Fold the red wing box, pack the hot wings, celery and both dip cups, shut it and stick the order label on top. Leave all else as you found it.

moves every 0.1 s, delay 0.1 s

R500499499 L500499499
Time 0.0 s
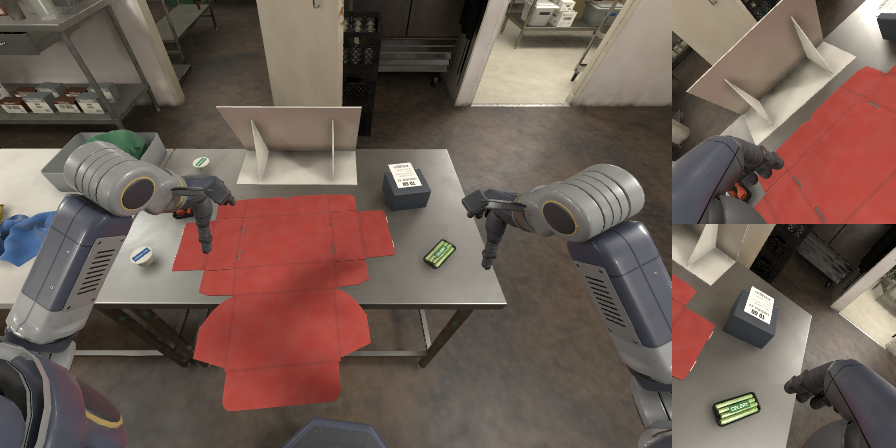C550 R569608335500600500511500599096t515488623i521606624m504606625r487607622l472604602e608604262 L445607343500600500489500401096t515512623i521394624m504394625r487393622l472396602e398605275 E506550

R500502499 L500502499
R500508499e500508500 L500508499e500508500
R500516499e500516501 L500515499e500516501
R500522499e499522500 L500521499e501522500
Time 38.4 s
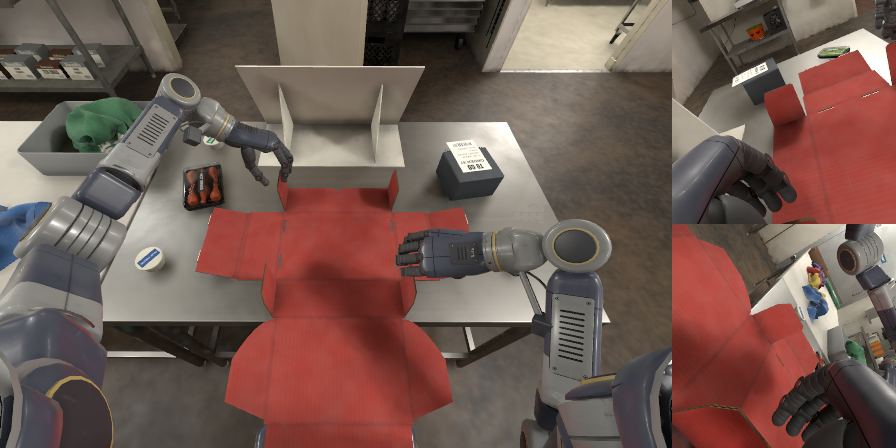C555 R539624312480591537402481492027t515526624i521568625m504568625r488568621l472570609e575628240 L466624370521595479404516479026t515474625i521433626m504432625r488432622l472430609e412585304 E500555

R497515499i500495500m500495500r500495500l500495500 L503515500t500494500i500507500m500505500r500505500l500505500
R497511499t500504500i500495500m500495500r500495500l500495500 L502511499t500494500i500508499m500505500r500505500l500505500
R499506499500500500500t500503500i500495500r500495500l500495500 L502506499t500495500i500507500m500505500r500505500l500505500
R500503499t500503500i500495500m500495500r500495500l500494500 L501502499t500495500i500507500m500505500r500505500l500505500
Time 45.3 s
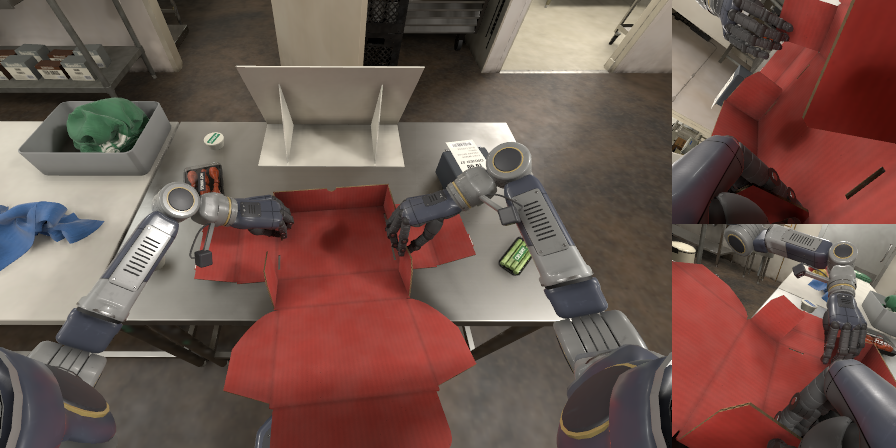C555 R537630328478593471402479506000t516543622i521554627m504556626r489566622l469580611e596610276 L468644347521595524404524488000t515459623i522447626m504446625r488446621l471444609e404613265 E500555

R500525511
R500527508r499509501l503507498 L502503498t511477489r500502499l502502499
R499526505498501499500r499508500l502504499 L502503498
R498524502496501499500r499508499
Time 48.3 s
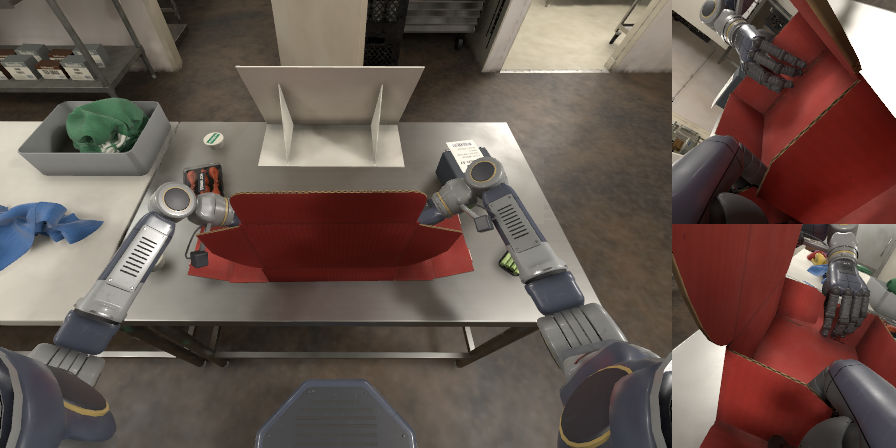C555 R535644333478593471402479506000t517545621i521557627m504556627r488587622l472594607e591612277 L467644346521595523404525489000t514461624i522447626m504446625r487445622l473442609e404613264 E500555

R499510498 L500486500t501503500m500496500r500496500l500497500
L498475500t501508500i500489500m500492500r500492500l500492500
Rm500491496 L496466499t500516500i500482500m500487500r500485500l499487500e487487508
L493463499499501500500t500518500i499484499m500483500r500488500l500487501e485483510
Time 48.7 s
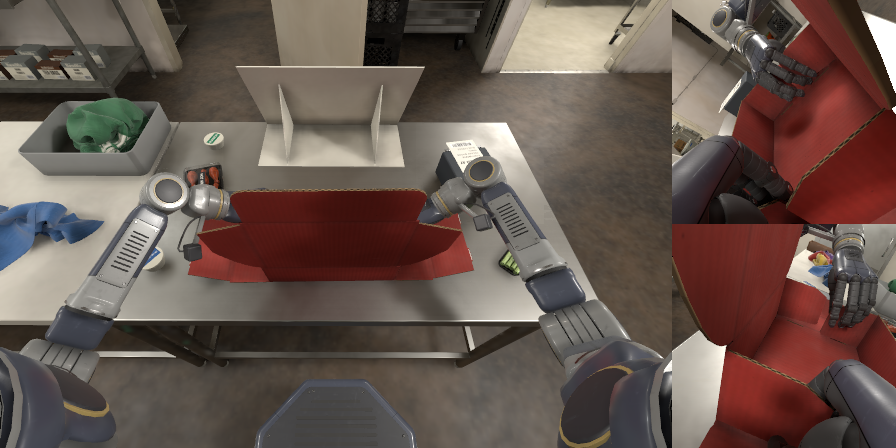C555 R535644334479593470402480506000t517545621i521557627m504555627r488587622l472594607e592611278 L467636346522595523404525488012t515466624i521440626m504439625r487438622l473436609e402612266 E500555

L482468496496504497500i500488499r500490500l500488500e487484508
L470477492492508495500r500493500e488485505
L461485490489509494500i500497500e488485504
L457491490489509493500e489486503
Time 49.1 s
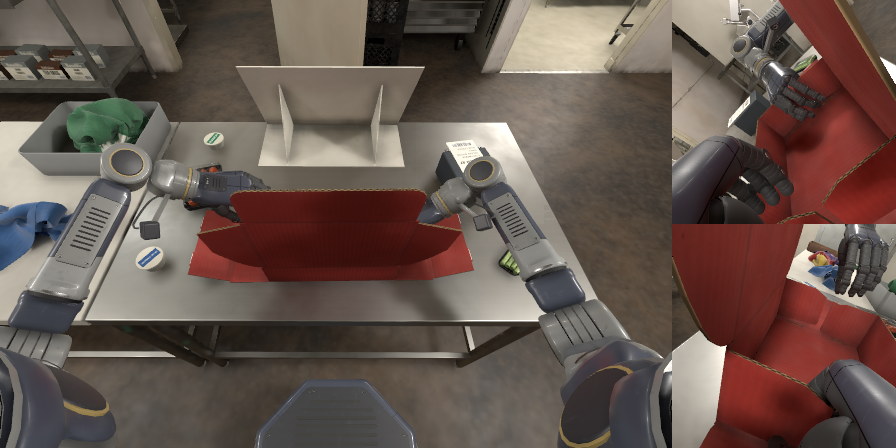C555 R535644334479593470402479506000t516545621i521557627m504555627r488587622l472594607e592611278 L455623342529595511405530495043t515482624i521424625m504424625r487424622l473422609e395603269 E500555

L454500491492507494500e491491499
L453509492495504496500e493495495
L455516493498502497500e495496494
L458521495499501498500e496497495
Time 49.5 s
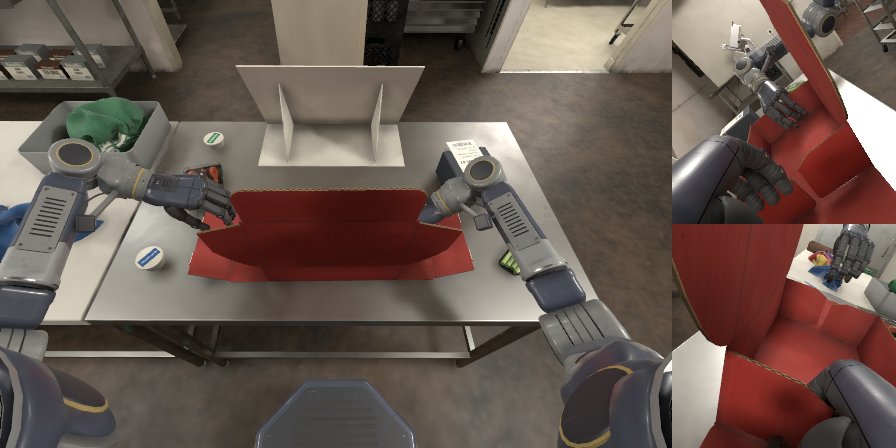C555 R535644334479593470402480506000t516545621i521557627m504556627r488587622l472594607e592611278 L435625338537593501407537499043t515482624i521424625m504424625r487423622l473421609e392600267 E500555

L468526496
L479529497500500500500
L491528498
L498525499
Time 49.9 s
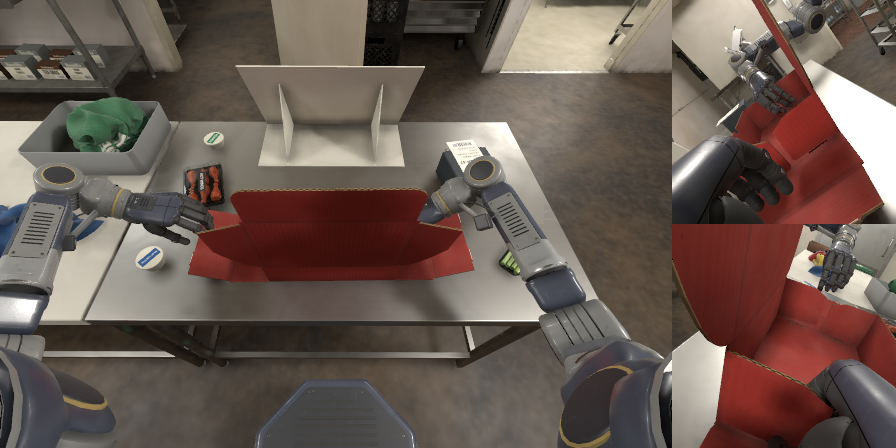C555 R535644334479593470402480506000t516545621i521557627m504555627r488587622l472594607e592611278 L424637337539592501408539499043t515482624i521424625m504424625r487423622l473421609e393602266 E500555

L501516500
hold
hold
hold
hold
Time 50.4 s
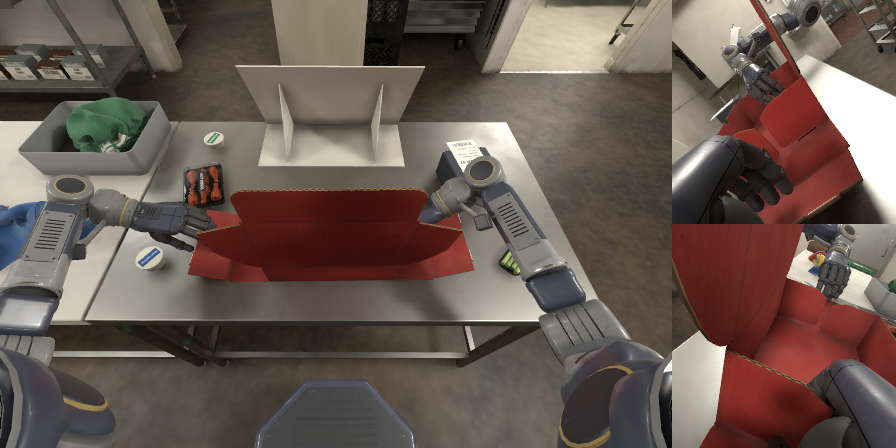C555 R535644334479593470402480506000t516545621i521557627m504555627r488587622l472594607e592611278 L424641337538592501408538499043t515482624i521424625m504424625r487423622l473421609e394603267 E500555

hold
L501500501
L501500502
hold
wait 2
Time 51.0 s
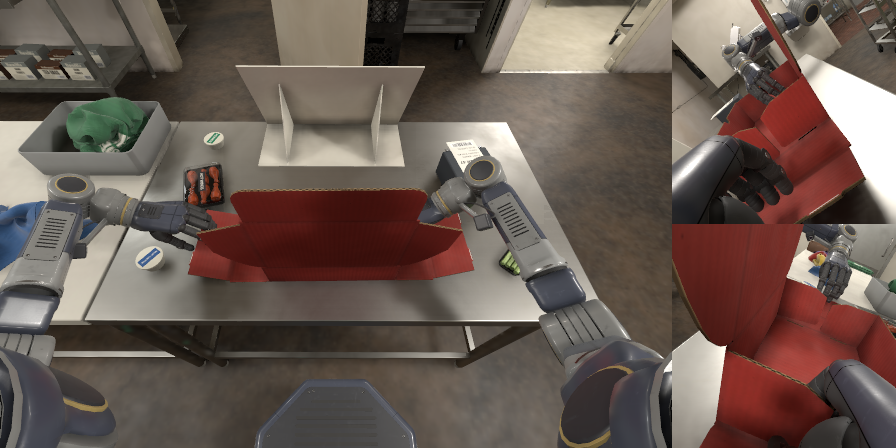C555 R535644334479593470402480506000t516545621i521557627m504555627r488587622l472594607e592611278 L425641338538592501408538499043t515482624i521424625m504424625r487423622l473421609e394602267 E500555

L504502502500500497500
L508504504500501494500
L510501504500501490500
L511495503500500488500
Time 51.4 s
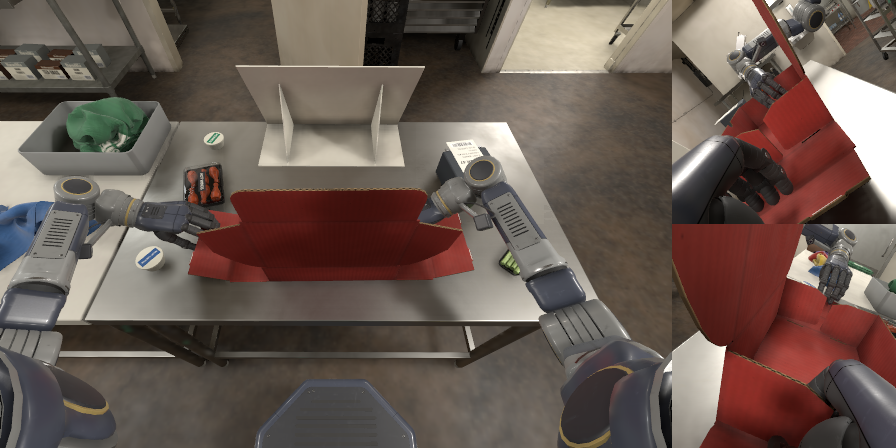C555 R535644334479593470402480506000t516545621i521557627m504555627r488587622l472594607e592611278 L427642339544590500410544500043t515482624i521424625m504424625r487423622l473421609e395603269 E500555

L511485504500500492500e501499503
L511475505500500496500e497495502
L513468506e497495502
L515465506e497495503
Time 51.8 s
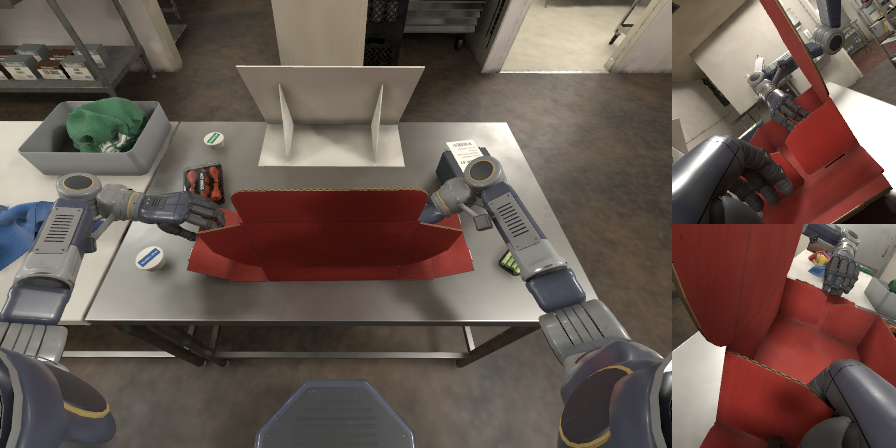C555 R535644334479593470402480506000t516545621i521557627m504555627r488587622l472594607e592611278 L432634341553585500415553500044t515483624i521424625m504424625r487423622l473421609e396603270 E500555

L518465506e497494504
L521467505t499499501e498495505
L525470503e500497504
L528473502e501499504
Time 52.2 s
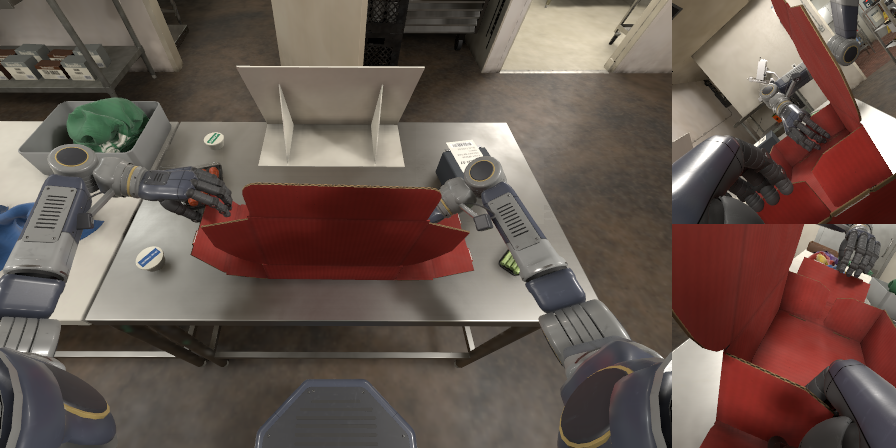C555 R535644334479593470402479506000t516544622i521557627m504556627r488587622l472594607e592611278 L440619343553585500415553500046t516485625i521424625m504424625r487423622l473421609e394601272 E500555

L532477501500500498500t499496500e503502505
L536480500500500496500e506504505
L537484500500500494500t498496499e509507504
L538489500500500493500t498496499e511509504
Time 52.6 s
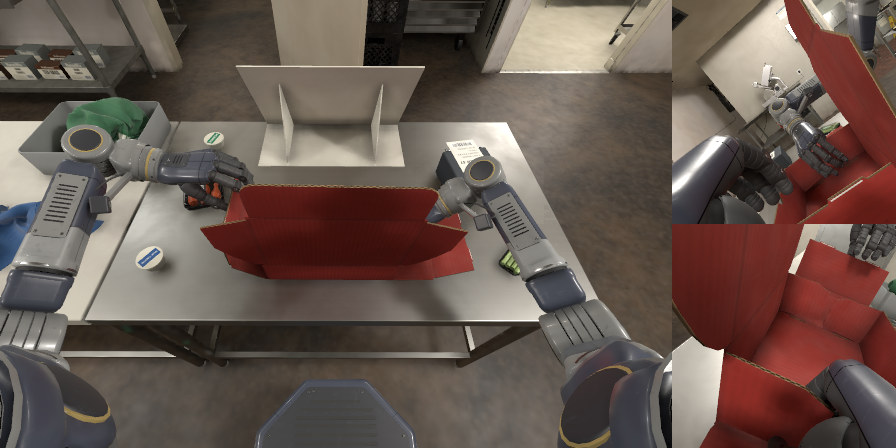C555 R535644334479593470402479506000t516544622i521557627m504556627r488587622l472594607e592611278 L457608343557582500418557500044t515483625i521424625m504424625r487423622l473421609e397602275 E500555

L539495500501500493500e513512504
L541500500501500493500t499497499e515513504
L540507501500500493500e516514503
L534512500500500493500e516514501
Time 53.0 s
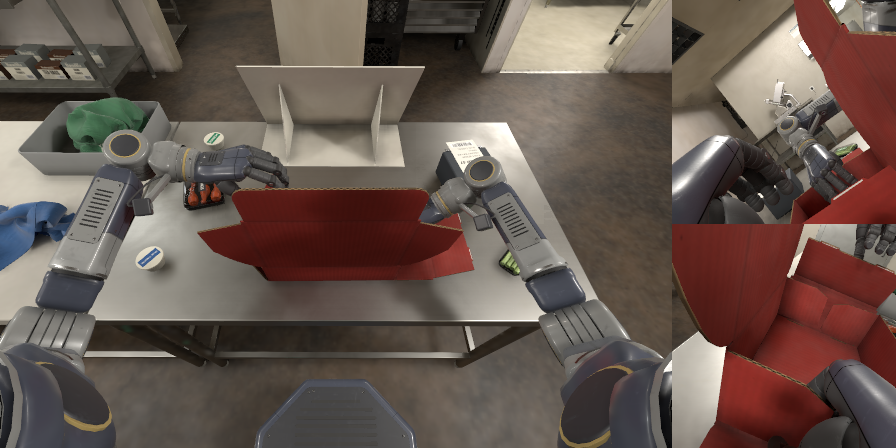C555 R535644334479593470402479506000t516545621i521557627m504555627r488587622l472594607e592611278 L473607343565576500424565500042t514481624i521424625m504424625r487423622l473421609e401606276 E500555

L508513500500500490500t501500500
L481511500500500485500
L471513500500499484500t501502501
L473515500500500487500t501503501
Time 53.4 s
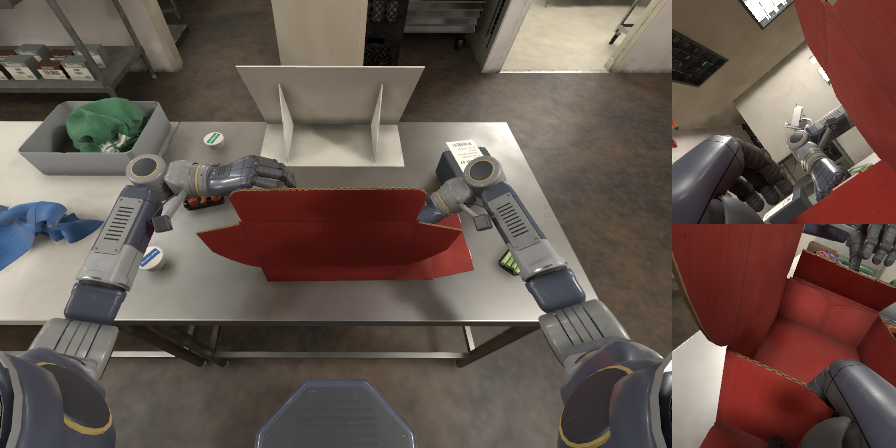C555 R535644334479593470402479506000t516544621i521557627m504555626r488587622l472594607e592611278 L473611343577563500437577500040t515479624i521424625m504424625r487423622l473421609e407612274 E500555

L479516500t500504501
L485516500500500501500
L492515500500500506500t500504500
L499514500500500509500t500501500e493494501
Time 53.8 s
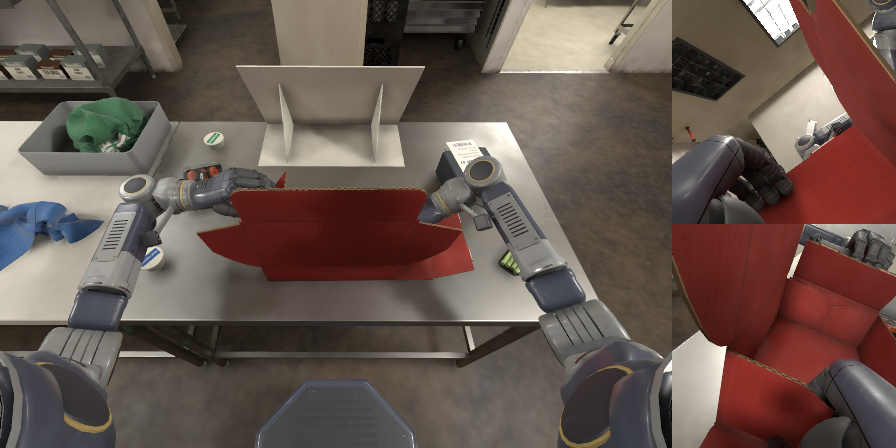C555 R535644334479593470402480506000t516544621i521557627m504555626r488587622l472594607e592611278 L465618343581558501442581499043t515482625i521424625m504424625r487423622l473421609e408614271 E500555

L503510500500500512500
L504506500500500514500
L505505500500500514500m501500500
L505505500500500514500m501501500
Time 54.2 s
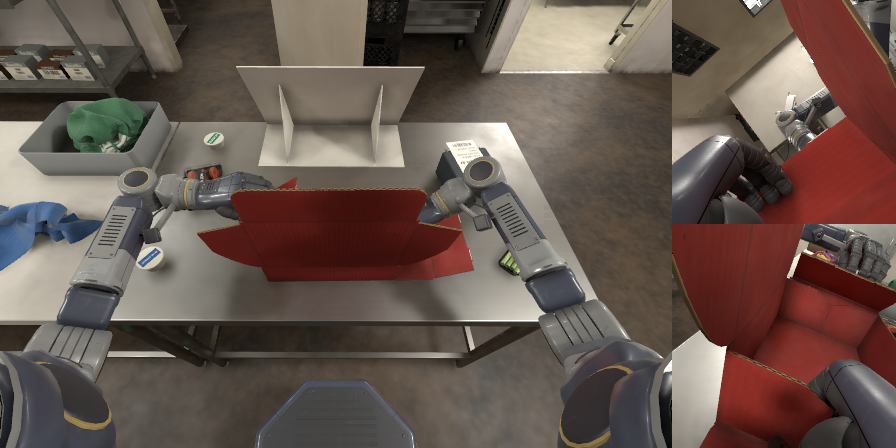C555 R535644334479593470402480506000t516544621i521557627m504555626r488587622l472594607e592611278 L465623343569572501428569500045t515483625i521424625m504423625r487423622l473421609e405612272 E500555

L505504500500500515500
L506504499500500516500
L506504499500500516500m500503500
L505504499499500516500m500503500e491487509
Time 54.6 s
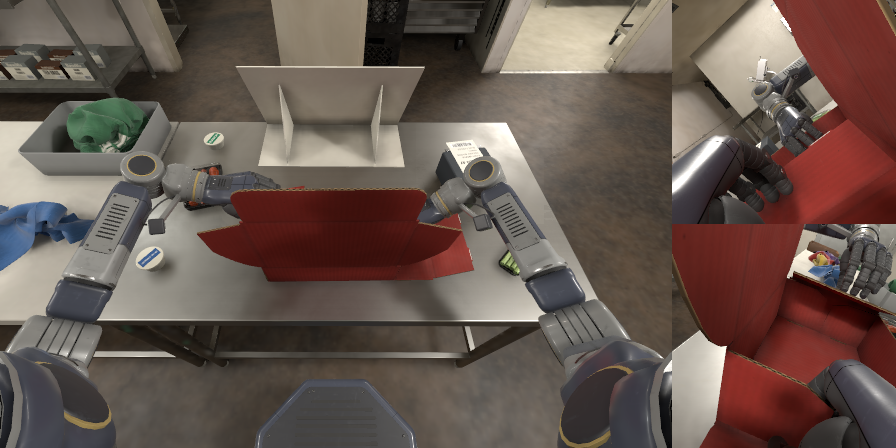C555 R535644334479593470402480506000t516544621i521557627m504555626r488587622l472594607e592611278 L467625343549587501413549500045t515483625i521424625m504422625r487423622l473421609e402607274 E500555

L505505500499500516500m500503500e491485511
L505506500500500516500e493486512
L505506500500500516500e495486513
L505505500500500515500e496486513
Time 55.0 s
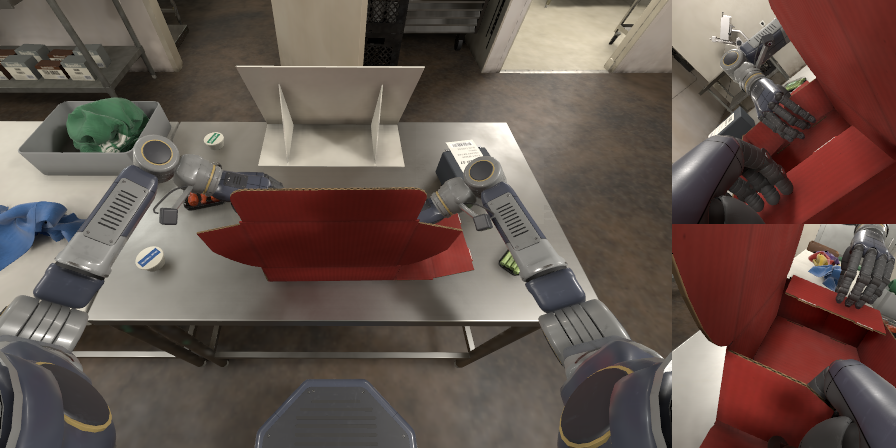C555 R535644334479593470402480506000t516545621i521557627m504555627r488587622l472594607e592611278 L468627343526597501403526499044t515483625i521424625m504425625r487423622l473421609e398601279 E500555

L503503500500500509500
L501502500
Lm500499501
hold
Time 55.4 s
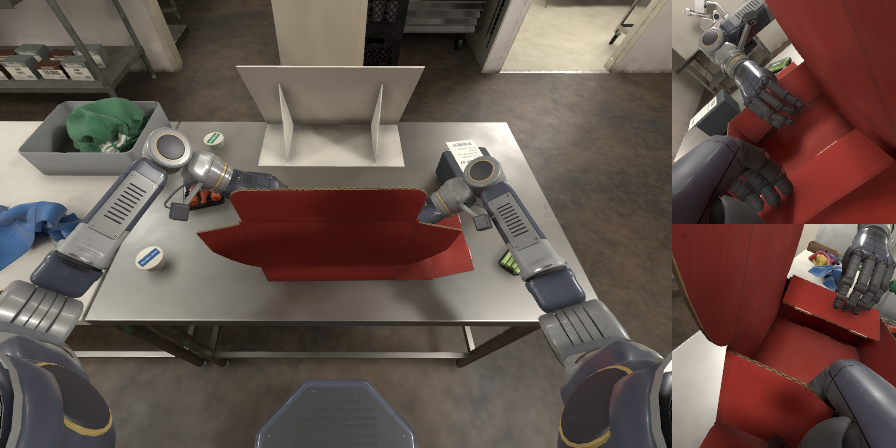C555 R535644334479593470402480506000t516544621i521557627m504555626r488587622l472594607e592611278 L468628343518598501402518499043t515483625i521424625m504426625r487423622l473421609e398599281 E500555

L500502500499501500500t500495500i500504500r500505500l500504500
L500506499492501503500t500494500i500505500
L500511498486501506500i500505500r500506500l500504500
L500512498483501506500t500495500i500505500r500506500l500504500
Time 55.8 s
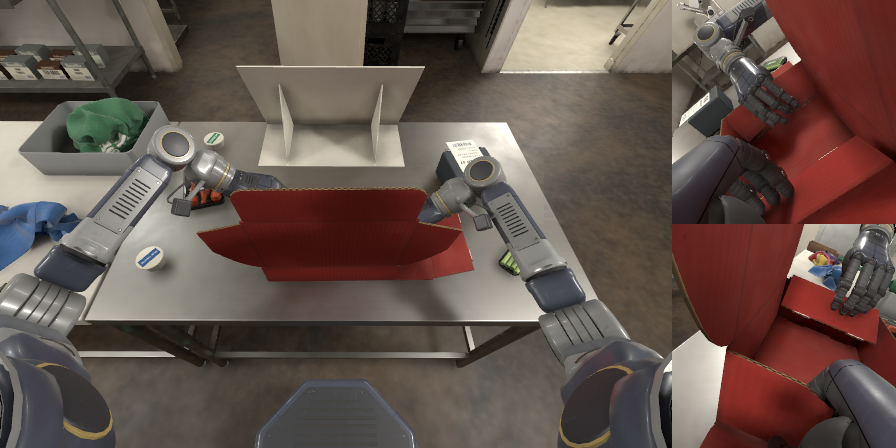C555 R535644334479593470402480506000t516545621i521557627m504555627r488587622l472594607e592611278 L468630343515599493401515499038t515479625i521428625m504424626r487428622l473425609e398598283 E500555

L499512497483501506500t501494499i500503499m500502499r500501500l500505500
L498511497483501507500t501493498i500502499m500503499r500502499
L498509496483502507500t501493498i500503499m500504499r500502499l500504500
L498508496483502505500r501502500
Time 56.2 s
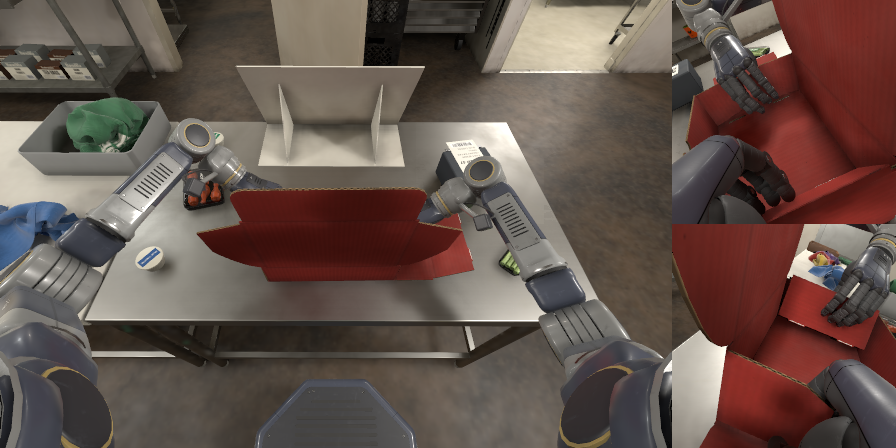C555 R535644333479593470402480506000t516544621i521557627m504555626r488587622l472594607e592611278 L467634340505594467400504498030t515474624i521432625m504427625r487429621l473430609e403594292 E500555

L497508496484501502500t500496500m500502500r501501500e512494515
L496506497490500501500t500495499i500502500m500502500
L496505498t500494499i500503500
L496504498499499499500t500494499i500505500m500503500
